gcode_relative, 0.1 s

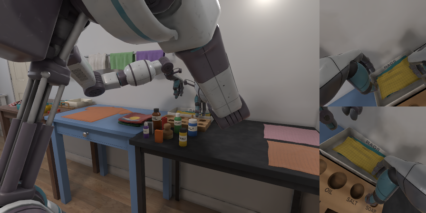R 832 8 832, -29 -4 -96, 95 11 -30, 75, tips 21 11 153, 30 105 154, 6 106 155. L 876 184 945, 14 0 -99, -99 -6 -14, 40, tips 21 -28 153, 30 -88 155, 5 -88 155. Base. Camera -199 -388 1120, 81 55 -21, 56 -83 -1

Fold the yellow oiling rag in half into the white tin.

T1 G91 G1 X-0.5 Y-0.2 Z-3.0 A0.0 B0.0 C0.0 S74.9
T2 G91 G1 X0.0 Y0.0 Z0.0 A0.0 B0.0 C0.0 S40.0
